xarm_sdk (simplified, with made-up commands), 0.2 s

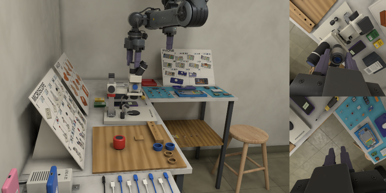R 300 -300 336, 0 0 -100, 0 -100 0, 17. L 394 29 279, 2 1 -100, 91 -41 1, 41. Base. Camera -65 1187 515, 30 -90 -31, -94 -33 5
right.set_servo_cartesian([300.0, -300.2, 335.5, 179.7, -0.1, -0.2])
right.set_gripper_position(158)
left.set_servo_cartesian([393.7, 29.3, 278.5, 179.1, -0.9, 66.0])
left.set_gripper_position(367)
base.move(0.0, 0.0, 0.0)

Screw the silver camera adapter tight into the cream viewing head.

right.set_servo_cartesian([300.0, -299.6, 335.3, 179.8, -0.1, -0.2])
left.set_servo_cartesian([394.0, 30.3, 278.5, 178.7, -0.4, 93.0])
base.move(0.1, -0.1, 0.0)
